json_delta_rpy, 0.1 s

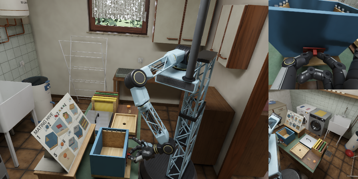R 120 588 91, 78 33 -53, 42 -91 4, 9, tips 0 -12 175, 30 126 155, 0 20 176, -30 -25 119. Camera -323 1296 1012, 48 -76 -45, -83 -56 6

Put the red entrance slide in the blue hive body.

{"arm": {"position": {"x": 1.4, "y": -1.2, "z": -0.7}, "grip": 0.00}}
